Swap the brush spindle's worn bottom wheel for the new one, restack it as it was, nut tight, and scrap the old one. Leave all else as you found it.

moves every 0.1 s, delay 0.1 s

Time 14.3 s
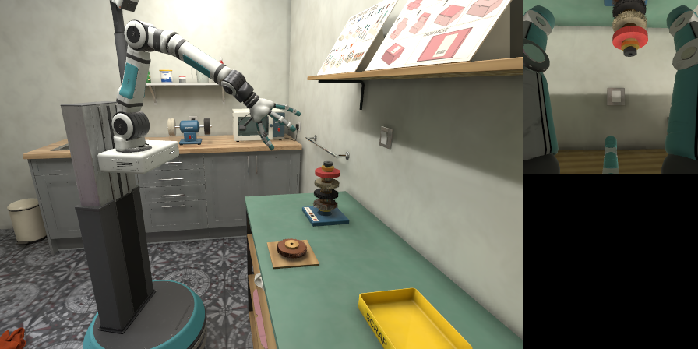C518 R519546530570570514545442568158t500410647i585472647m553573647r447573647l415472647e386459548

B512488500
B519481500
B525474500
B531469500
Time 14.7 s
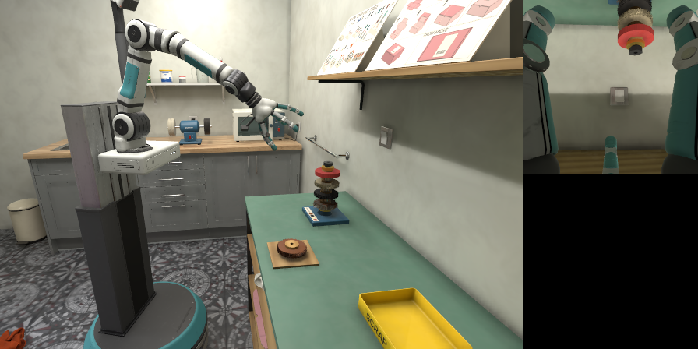C518 R522545525570570513545442569158t500410647i585472647m553573647r447573647l415472647e390459542

R500500498 B536465500
B540460500
B543456500
B546454500
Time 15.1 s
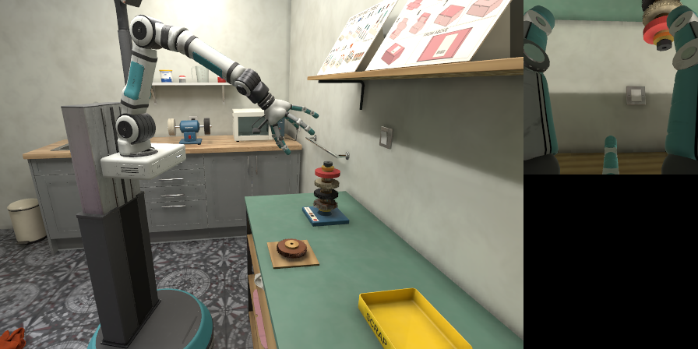C518 R535546508570570514545442568158t500410647i585472647m553573647r447573647l415472647e402459525

B548452500
B550450500
B550449500
B550450500
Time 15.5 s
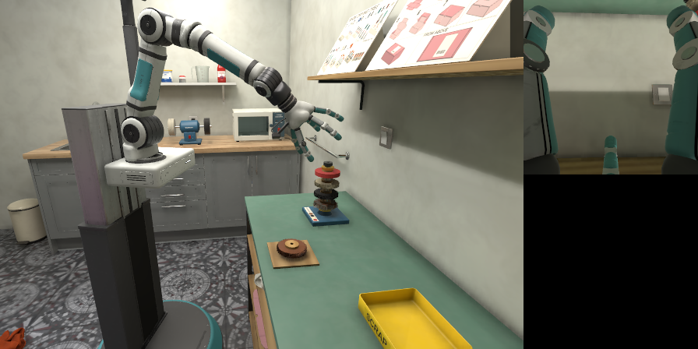C518 R552546485570570514545442569158t500410647i585472647m553573647r447573647l415472647e419459502

B549451500
B547452500
B545455500
B541459500
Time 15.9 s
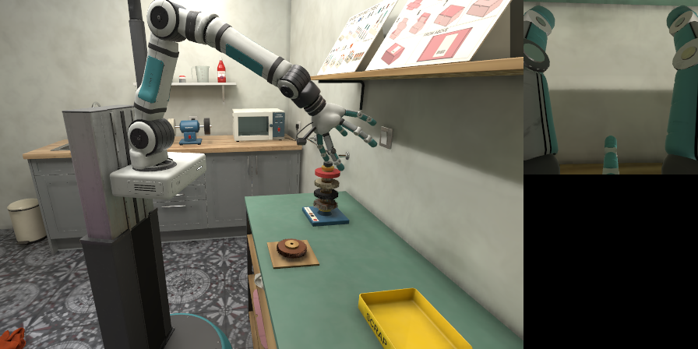C518 R569546460570570514545442568158t500410647i585472647m553573647r447573647l415472647e436459478

B537463500
B532467500
B527473500
B522479500
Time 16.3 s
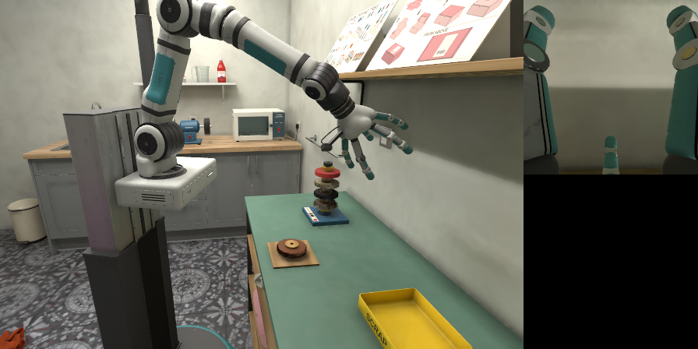C518 R582546441570570514545442568158t500410647i585472647m553573647r447573647l415472647e449459459

B516485500
B509490500
hold
hold
